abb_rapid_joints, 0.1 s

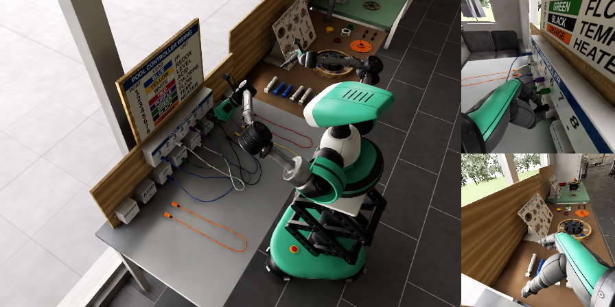R joints 149 86 -111 133 -128 103 -42, 495 -399 263, 70 1 -71, 0 -100 0, 96, tips 15 -12 123, 21 106 124, 4 106 125, -13 107 122, -28 104 102. L joints 137 12 -118 85 -101 98 -13, 640 96 212, 62 1 -79, 3 -100 0, 3, tips 16 -34 124, 16 -58 125, 7 -46 63, -10 -43 56, -22 -42 51. Torso joints 160. Base. Camera -14 975 1353, 32 -52 -79, -85 -53 0
T_ROB_R: MoveAbsJ [149.0,86.4,-111.1,132.5,-128.4,102.8,-41.6], vmax, fine, tool0;
T_ROB_R: g_MoveTo 96.0;
T_ROB_R: Set_thumb [15.0,-12.1,123.0];
T_ROB_R: Set_index [21.1,105.7,124.2];
T_ROB_R: Set_middle [4.0,106.4,125.3];
T_ROB_R: Set_ring [-12.5,106.8,121.6];
T_ROB_R: Set_little [-28.2,104.4,102.2];
T_ROB_L: MoveAbsJ [137.0,12.1,-117.7,84.7,-101.2,97.7,-12.6], vmax, fine, tool0;
T_ROB_L: g_MoveTo 2.6;
T_ROB_L: Set_thumb [15.5,-33.9,123.8];
T_ROB_L: Set_index [15.9,-57.5,125.1];
T_ROB_L: Set_middle [6.7,-45.5,63.2];
T_ROB_L: Set_ring [-9.8,-42.5,56.1];
T_ROB_L: Set_little [-21.6,-41.7,50.7];
Set_torso [160.1];
Set_base [0.0,0.0,0.0];

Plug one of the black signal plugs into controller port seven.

T_ROB_R: Set_thumb [14.9,-12.0,123.1];
T_ROB_R: Set_index [21.1,105.6,124.3];
T_ROB_R: Set_middle [3.9,106.3,125.3];
T_ROB_R: Set_ring [-12.6,106.7,121.6];
T_ROB_R: Set_little [-28.2,104.3,102.2];
T_ROB_L: MoveAbsJ [136.5,11.1,-117.6,82.2,-100.6,98.2,-14.3], vmax, fine, tool0;
T_ROB_L: g_MoveTo 0.0;
T_ROB_L: Set_thumb [17.3,-47.8,119.4];
T_ROB_L: Set_index [18.0,-43.8,120.0];
T_ROB_L: Set_middle [6.7,-44.9,63.7];
T_ROB_L: Set_ring [-9.9,-42.5,56.0];
T_ROB_L: Set_little [-21.2,-41.2,51.4];
Set_base [0.1,0.0,0.0];
